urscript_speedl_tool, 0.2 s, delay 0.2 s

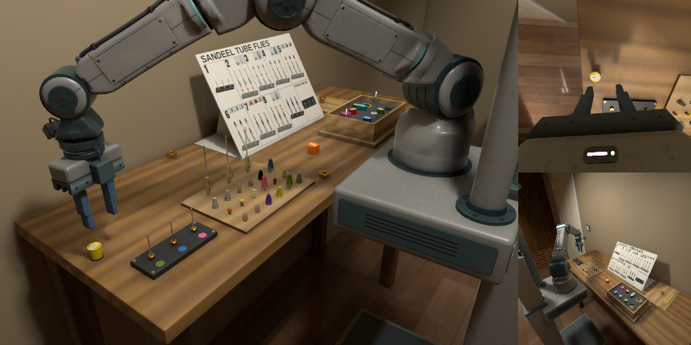R -294 395 622, 1 100 0, 50 -1 87, 41. Base. Camera 480, -1 46 89, 100 3 0

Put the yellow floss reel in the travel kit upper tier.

speedl(in_tool([0.004, -0.012, 0.051, 0.00, 0.00, 0.00]), a=5)
rq_move(159)
set_base([0.000, 0.000, 0.00])
